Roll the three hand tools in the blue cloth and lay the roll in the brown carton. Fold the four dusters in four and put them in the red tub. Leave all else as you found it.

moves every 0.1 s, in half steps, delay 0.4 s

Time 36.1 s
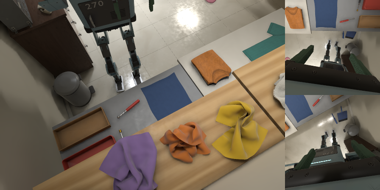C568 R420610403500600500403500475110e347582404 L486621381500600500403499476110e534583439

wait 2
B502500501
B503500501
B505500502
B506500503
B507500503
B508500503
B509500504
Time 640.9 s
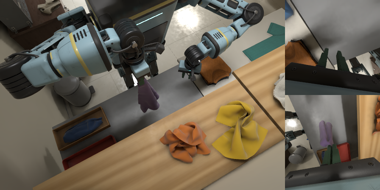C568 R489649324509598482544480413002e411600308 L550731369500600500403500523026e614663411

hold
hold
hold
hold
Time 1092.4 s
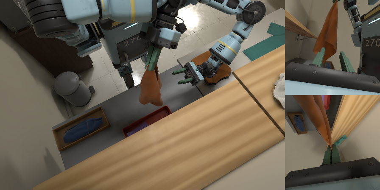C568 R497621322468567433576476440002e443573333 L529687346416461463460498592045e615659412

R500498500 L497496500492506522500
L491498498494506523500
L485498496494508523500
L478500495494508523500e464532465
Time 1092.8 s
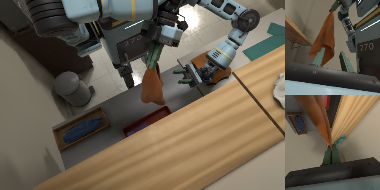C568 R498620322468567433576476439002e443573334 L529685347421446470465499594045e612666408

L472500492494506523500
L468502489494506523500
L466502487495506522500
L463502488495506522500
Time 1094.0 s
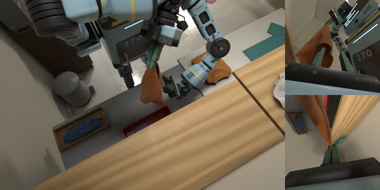C568 R498620322468567433576476439002e443573334 L513686342454412490479500598045e585690390

hold
hold
hold
hold
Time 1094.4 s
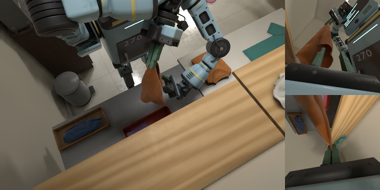C568 R498620322468567433576476439002e443573334 L513686342454412490479500598045e585690390

hold
hold
hold
hold
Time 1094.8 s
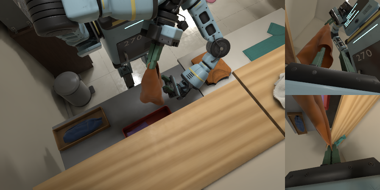C568 R498620322468567433576476439002e443573334 L513686342454412490479500598045e585690390

hold
hold
hold
hold
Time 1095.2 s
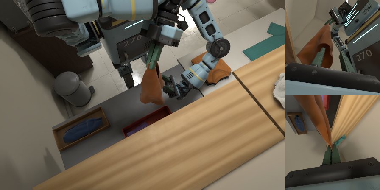C568 R498620322468567433576476439002e443573334 L513686342454412490479500598045e585690390

hold
hold
hold
hold
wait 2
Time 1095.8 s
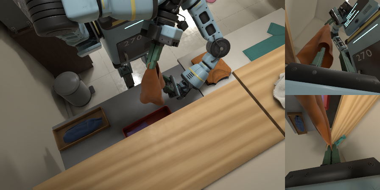C568 R498620322468567433576476439002e443573334 L513686342454412490479500598045e585690390

hold
hold
hold
hold
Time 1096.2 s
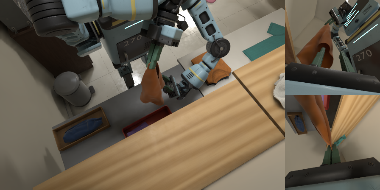C568 R498620322468567433576476439002e443573334 L513686342454412490479500598045e585690390

hold
hold
hold
hold
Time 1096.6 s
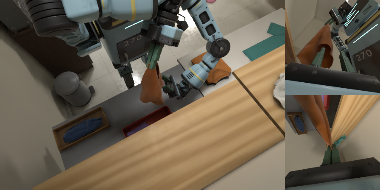C568 R498620322468567433576476439002e443573334 L513686342454412490479500598045e585690390

hold
hold
hold
L487498500
L476494498e489498488
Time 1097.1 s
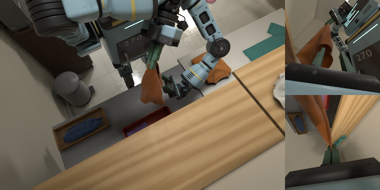C568 R498620322468567433576476439002e443573334 L513686342454412490479500598045e585690390

L474492499e490498487
L479490500
L483490499
L487486497
L488482498
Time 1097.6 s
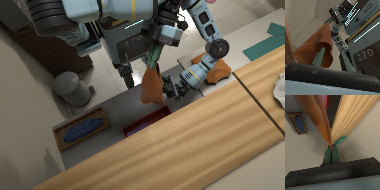C568 R498620322468567433576476439002e443573334 L510685341454412490479500598045e584690389

L488478498
L491476498
L494474498
L496470499
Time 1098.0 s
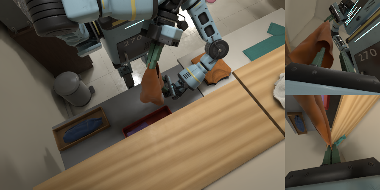C568 R498620322468567433576476439002e443573334 L507683341454412490479500598045e583690387

L496472499
L497482500
L500494500
hold
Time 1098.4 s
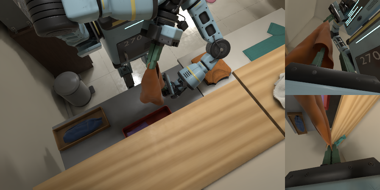C568 R498620322468567433576476439002e443573334 L505677341454412490479500598045e584688386

hold
hold
hold
hold
hold
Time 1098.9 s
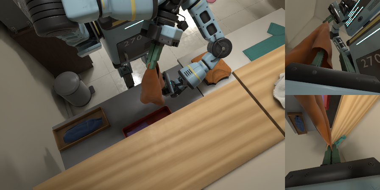C568 R498620322468567433576476439002e443573334 L504673341454412490479500598045e585686386

hold
hold
hold
hold
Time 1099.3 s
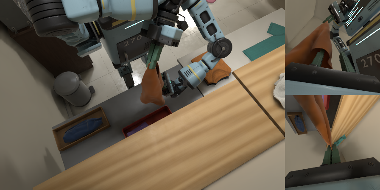C568 R498620322468567433576476439002e443573334 L504673341454412490479500598045e585686386

L501500496500500500494e498492493
L504500493
L505500491500500500494
L505500491
L503500490500500500494
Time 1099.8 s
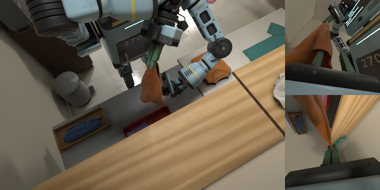C568 R498620322468567433576476439002e443573334 L504673341454412490479500598045e585686386

L502500491
L501500496500500500494
hold
L500500500500500500494
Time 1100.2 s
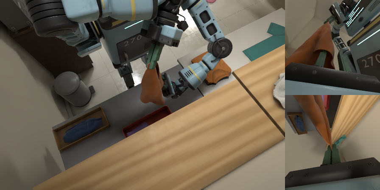C568 R498620322468567433576476439002e443573334 L505673339454412490479500598033e585685385

hold
hold
hold
hold
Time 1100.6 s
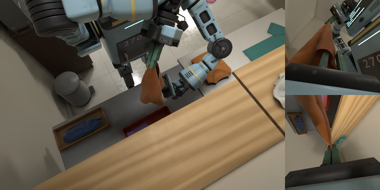C568 R498620322468567433576476439002e443573334 L506673338454412490479500598021e584685385

hold
L507498504
L513496506501498498500
L516496506
L515498504498498499500
L513496506498498499500
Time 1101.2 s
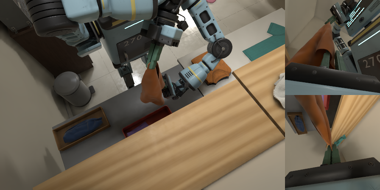C568 R498620322468567433576476439002e443573334 L506673338454412490479500598015e584685385

L513496506501498498500
L515496507501498498500
L515496507500498497500
L515496504
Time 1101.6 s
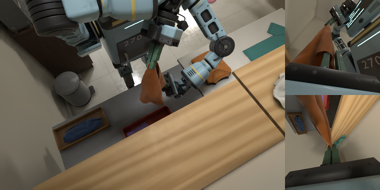C568 R498620322468567433576476439002e443573334 L508673339454412489478500598015e587684387

L515496504500498500500
L515496507500496500500
L513498506
L507498504
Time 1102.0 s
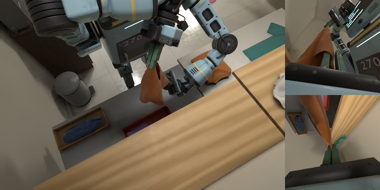C568 R498620322468567433576476439002e443573334 L512672340452413488476500597015e591683389

hold
hold
hold
hold
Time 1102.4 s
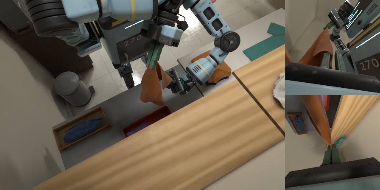C568 R498620322468567433576476439002e443573334 L515671342452413487474500597015e593682391

hold
hold
hold
hold
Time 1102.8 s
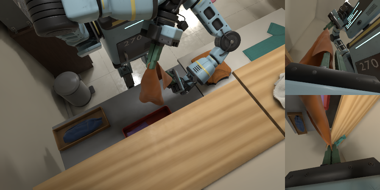C568 R498620322468567433576476439002e443573334 L515671342452413487474500597015e594682392

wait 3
L501500498507512501509e502490491
L501498498512524502500
L500496500513528503500
L500496500515528504500
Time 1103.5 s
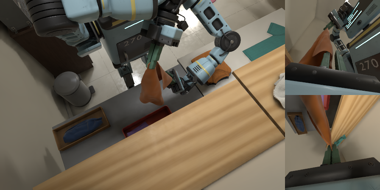C568 R498620322468567433576476439002e443573334 L515671342452413487474500597015e594682392

L500496500513528506500
L500496500512528505500
L500498497513528503500
L500498497513528503500e494486485
